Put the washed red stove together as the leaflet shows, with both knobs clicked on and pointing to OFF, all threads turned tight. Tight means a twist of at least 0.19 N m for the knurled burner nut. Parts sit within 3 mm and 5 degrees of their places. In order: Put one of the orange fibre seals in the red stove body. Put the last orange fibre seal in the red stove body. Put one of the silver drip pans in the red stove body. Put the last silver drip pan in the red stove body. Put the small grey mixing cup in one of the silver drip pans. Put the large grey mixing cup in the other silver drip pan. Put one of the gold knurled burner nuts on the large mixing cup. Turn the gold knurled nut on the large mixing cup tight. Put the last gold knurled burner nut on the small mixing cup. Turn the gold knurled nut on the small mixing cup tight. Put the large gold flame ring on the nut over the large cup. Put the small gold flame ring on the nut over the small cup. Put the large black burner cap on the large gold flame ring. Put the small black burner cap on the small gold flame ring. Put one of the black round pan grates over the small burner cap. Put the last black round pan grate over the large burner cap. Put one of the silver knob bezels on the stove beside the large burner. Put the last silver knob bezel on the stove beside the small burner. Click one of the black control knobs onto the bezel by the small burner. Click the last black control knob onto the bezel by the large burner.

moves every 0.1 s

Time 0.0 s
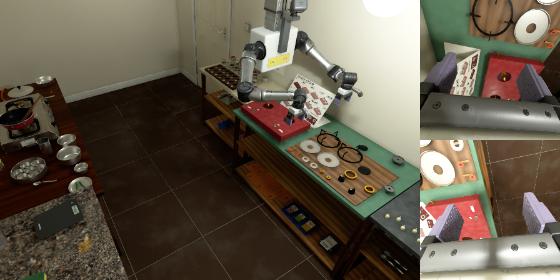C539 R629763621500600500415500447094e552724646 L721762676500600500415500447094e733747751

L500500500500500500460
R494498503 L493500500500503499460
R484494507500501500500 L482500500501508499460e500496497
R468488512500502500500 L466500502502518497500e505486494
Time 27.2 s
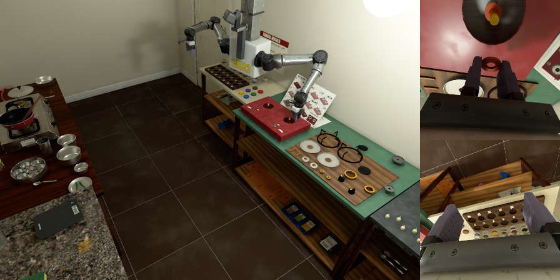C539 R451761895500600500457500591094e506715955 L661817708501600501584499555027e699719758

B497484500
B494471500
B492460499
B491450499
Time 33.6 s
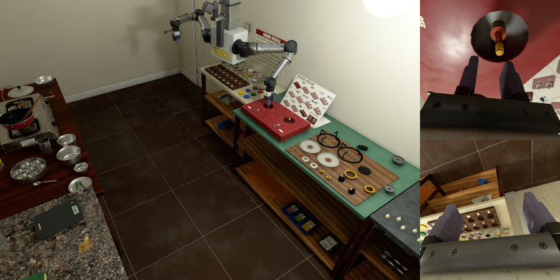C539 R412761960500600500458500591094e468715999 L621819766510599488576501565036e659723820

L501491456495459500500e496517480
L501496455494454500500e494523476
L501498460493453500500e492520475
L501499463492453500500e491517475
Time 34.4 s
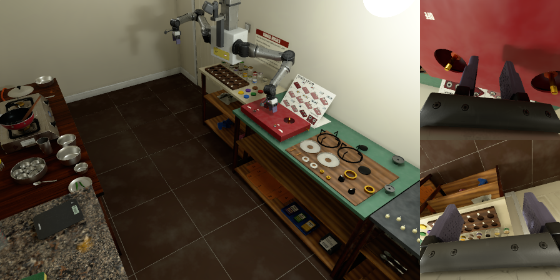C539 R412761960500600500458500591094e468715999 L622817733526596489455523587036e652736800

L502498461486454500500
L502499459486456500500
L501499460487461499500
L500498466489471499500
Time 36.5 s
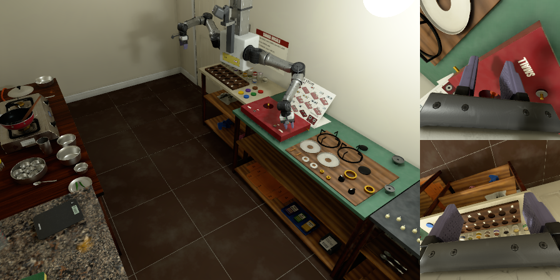C539 R435761924500600500458500591094e488715987 L644816675535593488412537530036e660739749

B512570499
B512569500
B511567500
B510563499
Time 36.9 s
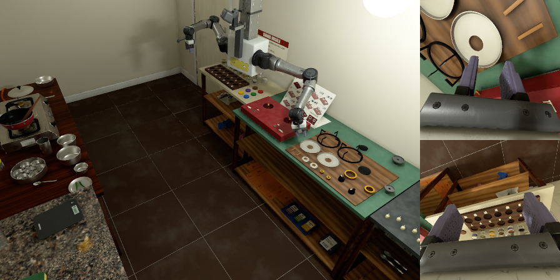C539 R450761899500600500458500591094e504715962 L660816650535593488412537530036e676739724

B510558499
B509552499
B508545500
B506536500
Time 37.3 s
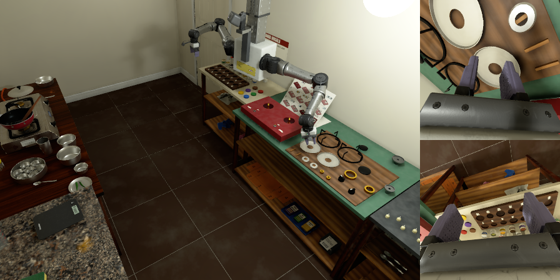C539 R461761883500600500459500591094e516715943 L670816633535593488412537530036e688739705

B504526500
B503515499
B501506500
hold
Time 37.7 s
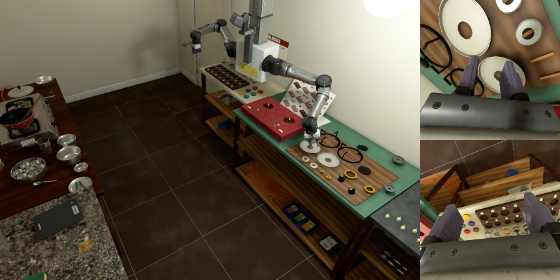C539 R465761876500600500459500591094e521715936 L674816626535593488412537530036e692739698

hold
hold
hold
hold
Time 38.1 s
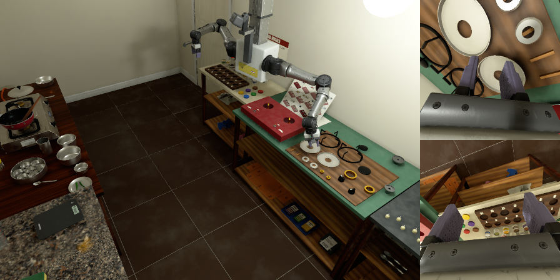C539 R465761877500600500459500591094e521715937 L674816627535593488412537530036e692739698

hold
hold
L500501500500500500480
L504509499
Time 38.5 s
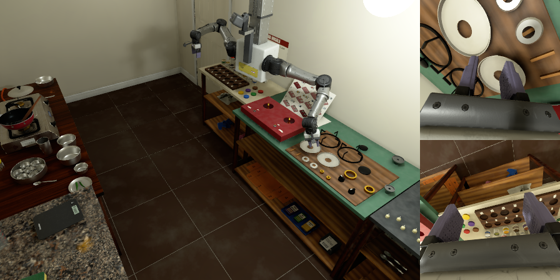C539 R465761877500600500459500591094e521715936 L674817627535593488412537530036e692739698

L509519498
L512527498
L513530497
L513531497
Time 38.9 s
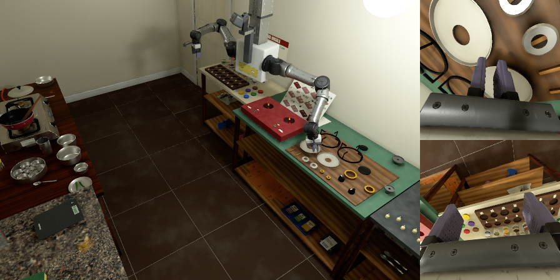C539 R465761877500600500459500591094e521715936 L679828626535593488412537530016e688739695

L513531496
L512530496500499500500
L510527497
L507520498
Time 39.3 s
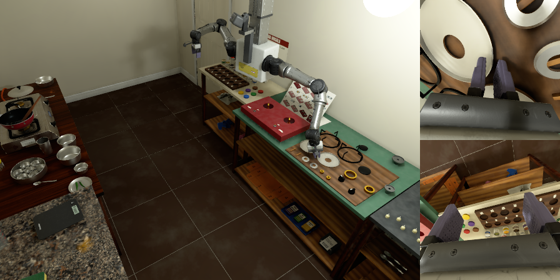C539 R465761877500600500459500591094e521715936 L684840624535593489412537529016e681740688

L505512499
L503506499
hold
hold
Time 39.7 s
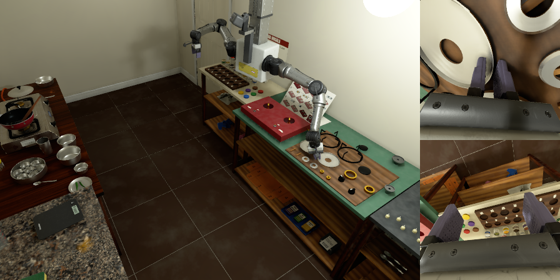C539 R465761877500600500459500591094e521715936 L684843624535593489412537529016e678741686

hold
L500499500500500500484
hold
L500500500
hold
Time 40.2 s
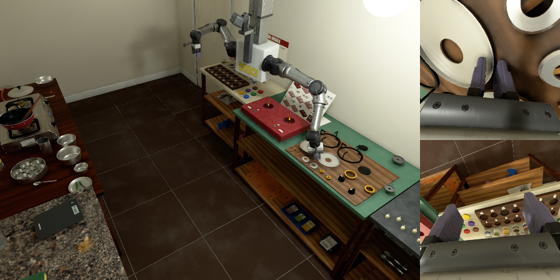C539 R465761877500600500459500591094e521715936 L684842624535593489412537529016e679741686

hold
hold
hold
hold
L500498500
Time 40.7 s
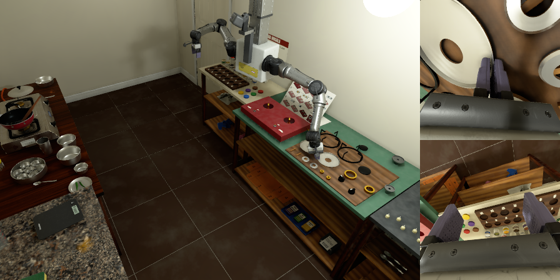C539 R465761877500600500459500591094e521715936 L684842624535593489412537529006e679741686

L500491500
L500482500
L500469500
L500459500
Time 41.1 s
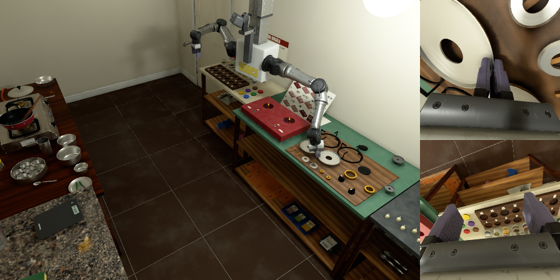C539 R465761877500600500459500591094e521715936 L684835624535593489412537529006e684740690

L501461500
L501471500
L500485500
hold
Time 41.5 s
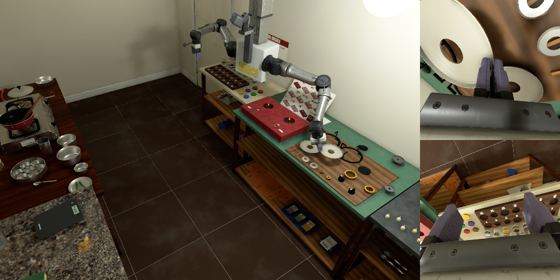C539 R465761877500600500459500591094e521715936 L685823624535593489412537529006e690738696

hold
hold
B500496500
B498486500
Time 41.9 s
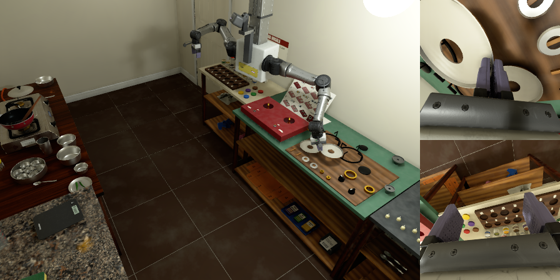C539 R464761877500600500459500591094e520715937 L684822625535593489412537529006e690738697

B495472500
B493459500
B491448501
B490441501
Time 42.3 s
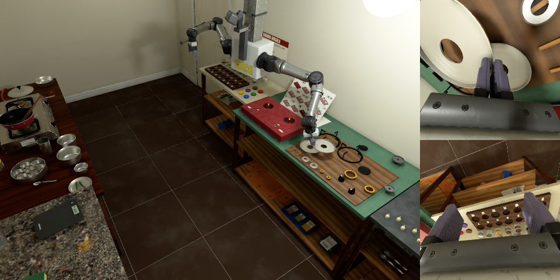C539 R455761893500600500458500591094e512715950 L675822641535593489412537529006e682738710

B490439501
B490441500
B491447500
B493456500
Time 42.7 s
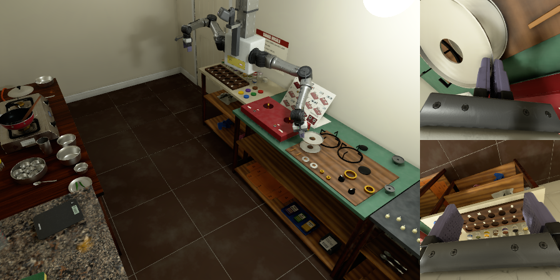C539 R441761914500600500458500591094e499715971 L662823662535593489412537529006e669738731

B495469500
B497484500
hold
hold
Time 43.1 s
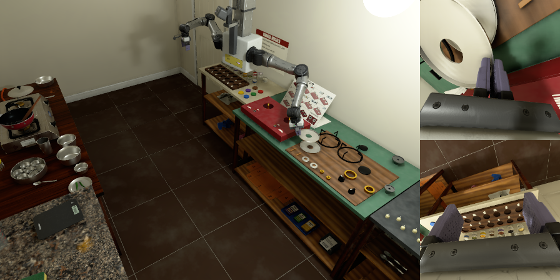C539 R438761919500600500458500591094e494715979 L659823667535593489412537529006e664738739

hold
hold
hold
hold
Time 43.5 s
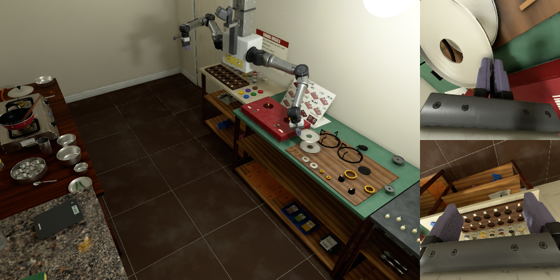C539 R438761919500600500458500591094e494715978 L659823667535593489412537529006e664738738

hold
L497492506500498500500
L493486516500496501500
L485486532501491501500
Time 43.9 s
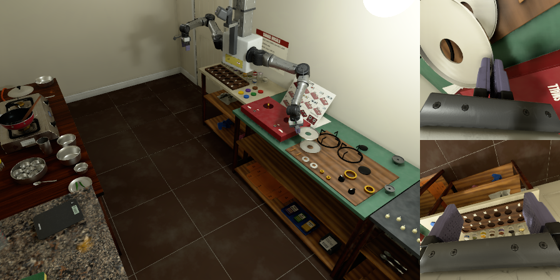C539 R438761919500600500458500591094e494715978 L657819671535593490410536525006e666737741

L479490545501486502500
L474494554501483502500e517498523
L473497558502481502500e515499521
L472498558502480501500e512500518
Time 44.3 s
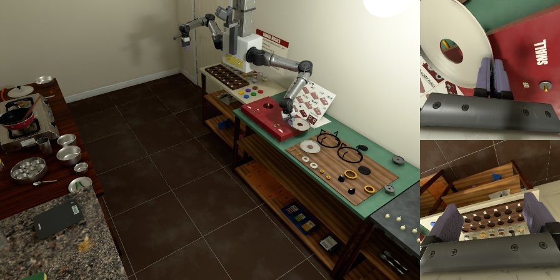C539 R438761919500600500458500591094e494715978 L647817690534594498406534506006e673736751

L472499557502480501500e509499514
L474504555502483500500e507501512
L477511550502487500500
L484517533
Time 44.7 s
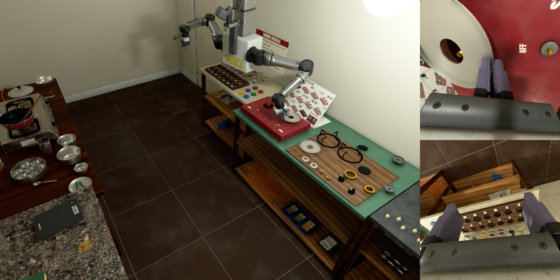C539 R438761919500600500458500591094e494715978 L635819715532594509407533483006e676736755

L493520515
L498514503
hold
hold
hold
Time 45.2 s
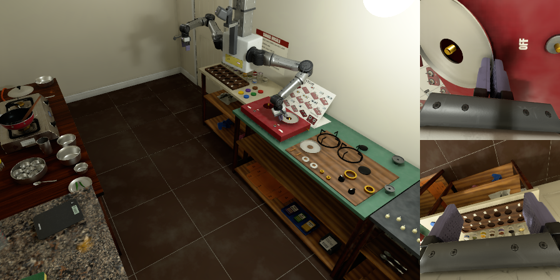C539 R438761919500600500458500591094e494715978 L634824716532594509407533483006e675736753

L501503501
L502507502501499500500
L502507501
L501505500
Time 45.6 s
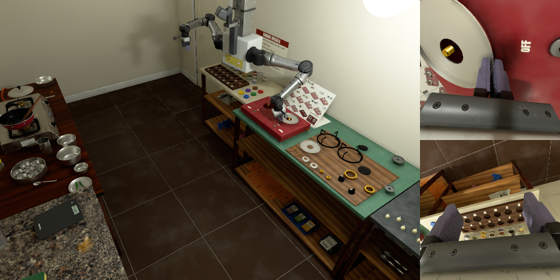C539 R438761919500600500458500591094e494715978 L635826717532594510407533482006e674736752

L502503499
L503502499
L502502499499500499500
L501503499499500497500
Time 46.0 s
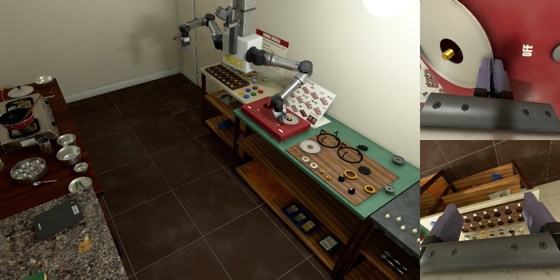C539 R438761919500600500458500591094e494715978 L636827717532594510407533482006e674736752

L500504500499500496500
L500504500498500497500
hold
L500500500500500499500
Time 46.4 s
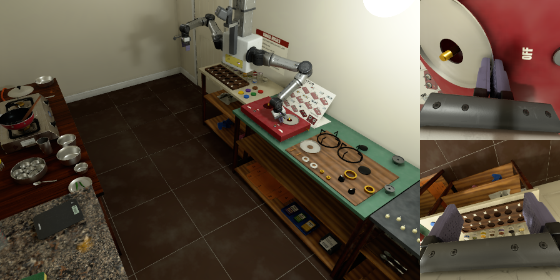C539 R438761919500600500458500591094e494715978 L636828716536593508409537481006e673736750

hold
hold
L500500500500500500511
hold
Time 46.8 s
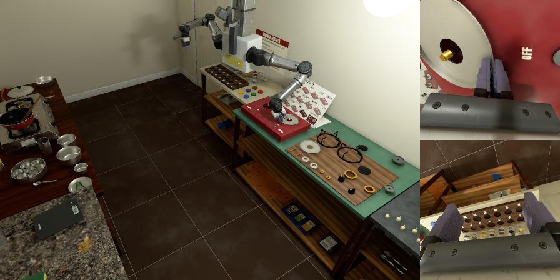C539 R438761919500600500458500591094e494715978 L636828716536593508409537482006e673736750

hold
hold
L497501499
L495493497
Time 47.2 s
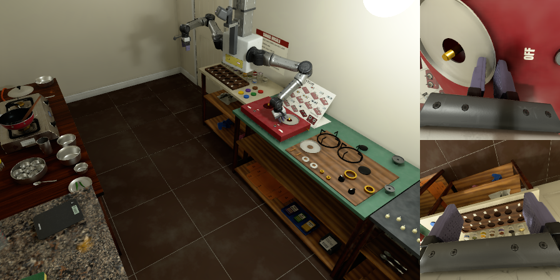C539 R438761919500600500458500591094e494715978 L636828716536593508409537481017e673736750

L496485493498499501500e504503507
L508480480492488501500
L521482468485475501500
L528487463480465502500
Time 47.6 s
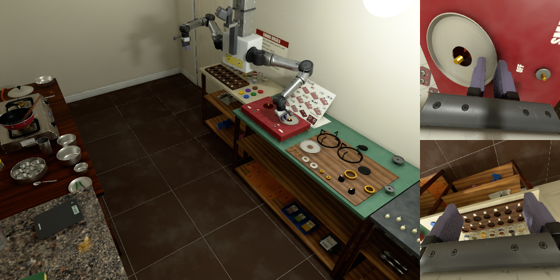C539 R438761919500600500458500591094e494715978 L640820707534594503416532455017e676737754

L527492463477461504500e509510517
L527494466476459505500
L525496469477459507500
L524496469478459508500
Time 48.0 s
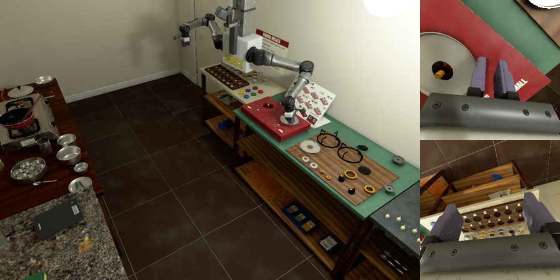C539 R438761919500600500458500591094e494715978 L650818695529595491450507414017e679741760

L525497468478459510500e503516509
L525499468478459511500e502521509
L526504468479459513500
L525514468481461514500
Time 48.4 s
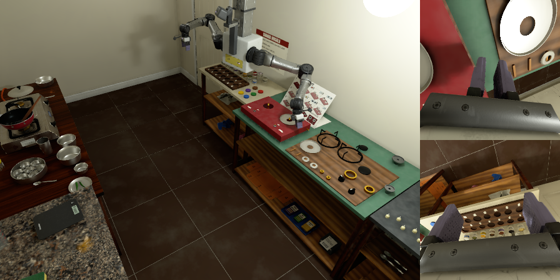C539 R438761919500600500458500591094e494715978 L661818681523595477509475404017e679748763

L523524470483464513500
L514527481488475509500e493519494
L505525492494488505500e495515497
L500516499497496502500
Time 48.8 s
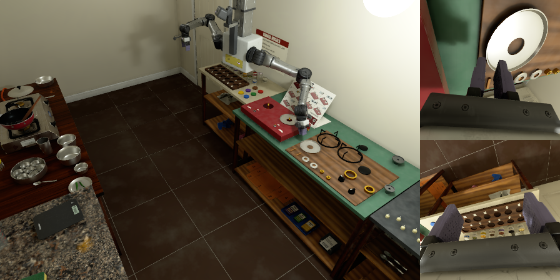C539 R438761919500600500458500591094e494715978 L668829673520593469548463420017e677755761

hold
hold
hold
L502510497
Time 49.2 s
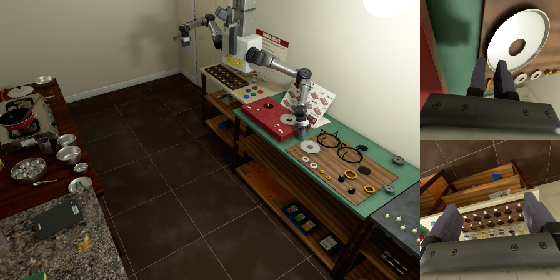C539 R438761919500600500458500591094e494715978 L668829673520593468548462421017e677756761

L504520494
L505525491
L505525491
L504520493e491512491
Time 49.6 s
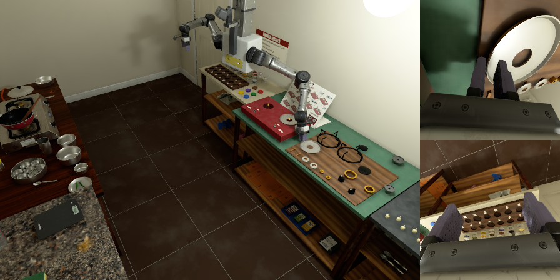C539 R438761919500600500458500591094e494715978 L670840669520593468548463421017e673758756

L502513496e494514498
L501507499e497510501
hold
hold
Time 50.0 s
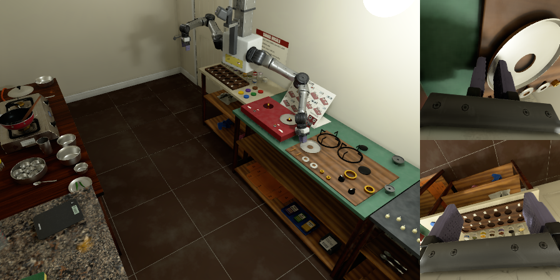C539 R438761919500600500458500591094e494715978 L670843669520593468548463421017e671762755

hold
hold
L500500500500500501484
hold
hold
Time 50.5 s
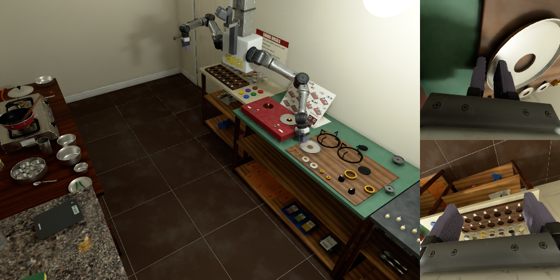C539 R438761919500600500458500591094e494715978 L670843669519593468548463421017e671762755

hold
hold
hold
L500498500
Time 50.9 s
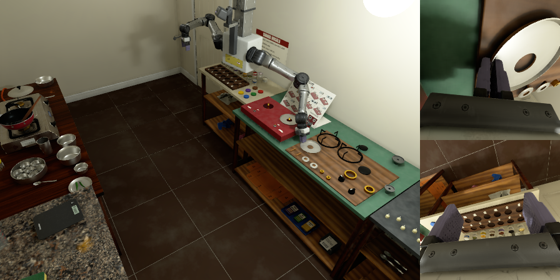C539 R438761919500600500458500591094e494715978 L670843668519593468548463421006e671762755

L500490500
L500479500
L500463500
L500450501501501499500
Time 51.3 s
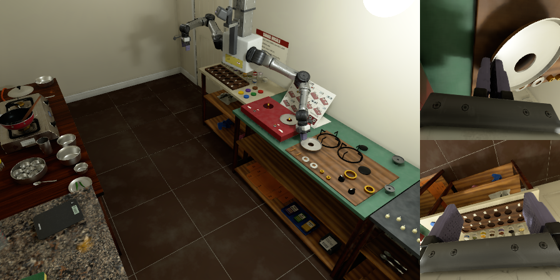C539 R438761919500600500458500591094e494715978 L670834669519593468548463421006e674759757

L498442505502504499500e513484516
L494442513504510498500e513487519
L488454529508521496500
L483469542512531495500
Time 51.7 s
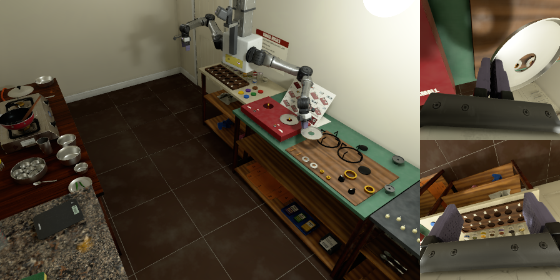C539 R438761918500600500458500591094e494715978 L667811675517594471534467412006e680752766

L482482546514536495500
L482488545514538497500e510487523
L482492542513538498500e508490521
L483495540512538499500e507490520
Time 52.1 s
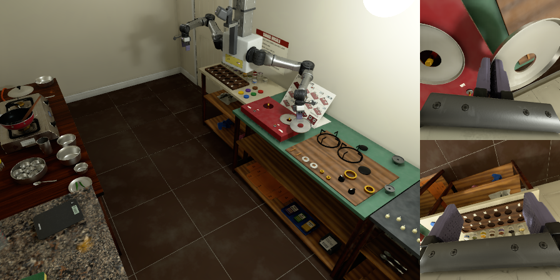C539 R438761919500600500458500591094e494715978 L660805693510598482482484403006e684746776

L484496538512539500500e506490518
L485497537511540501500e505490517
L485497537510540502500e505490518
L485498537509539503500e504492517
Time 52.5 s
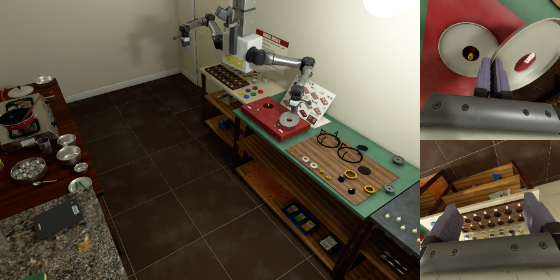C539 R438761919500600500458500591094e494715978 L653803709503600494432497426006e687742784

L485498536508539504500e503494516
L485497536508540506500e503494517
L485497536507539507500e503494518
L485497537506539508500e502493517
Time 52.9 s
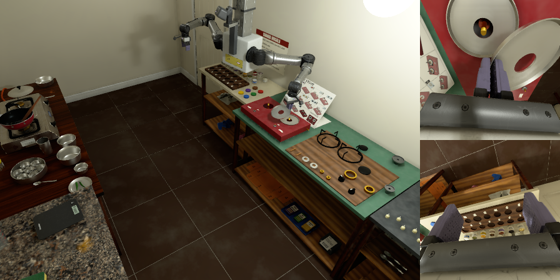C539 R438761919500600500458500591094e494714978 L647802723495600505403497474006e688739791

L484498538505539509500e502496519
L483498539505539510500e502496519
L482500542504538511500e501493519
L482502544503538512500e500471513
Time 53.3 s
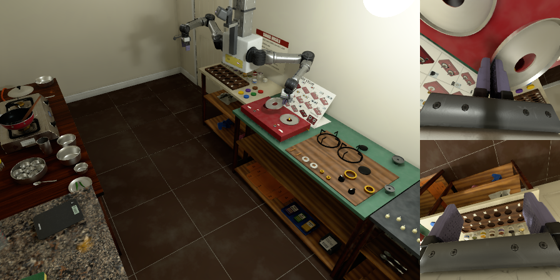C539 R438761919500600500458500591094e494715978 L640801740488598517406484529006e688736799

L481509548503537514500e498455504
L480518548502535514500e495452491
L485534535501524510500e492463467
L492548519501512505500e494484454
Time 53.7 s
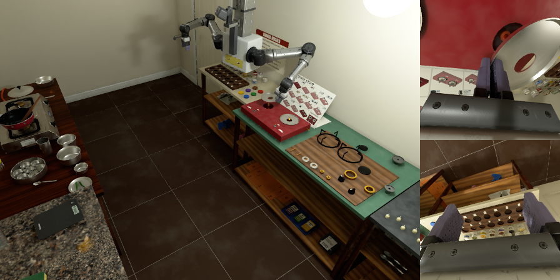C539 R438761919500600500458500591094e494715978 L633807757482595525431469566006e687719795

L498545507501504502500e495505459
L500532502e498512476
L501516501
L500505500
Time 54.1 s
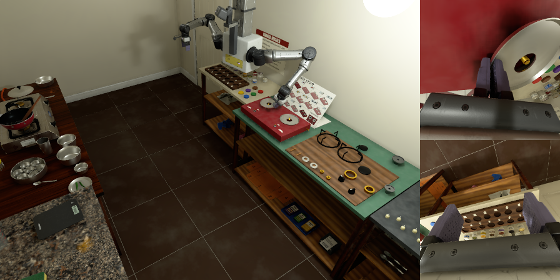C539 R438761919500600500458500591094e494715978 L632824760481594528436467570006e686722783

hold
hold
L500504500
L500508500500500501500
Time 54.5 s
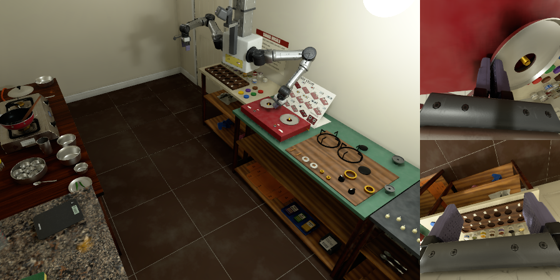C539 R438761919500600500458500591094e494715978 L632824760481594527436467569006e686722782

L499508499
L499505499
L498503500
L497502500
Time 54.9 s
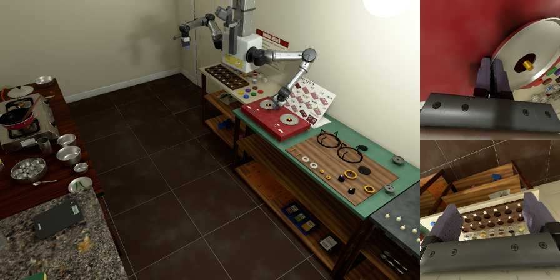C539 R438761919500600500458500591094e494715978 L631827760480594527436466569006e685724780

L497502500500500502500
L498502500500500503500
L500503500500500504500
L500504500500500503500
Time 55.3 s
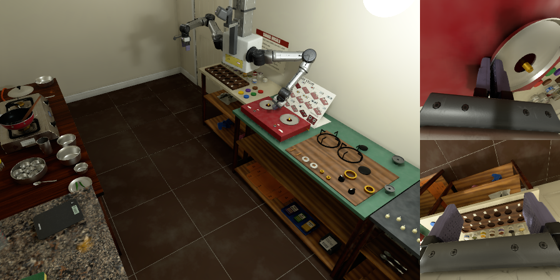C539 R438761919500600500458500591094e494715978 L630828760478594527438465570006e686725780

L500503500500499502500
hold
hold
hold
L499500500500500500511
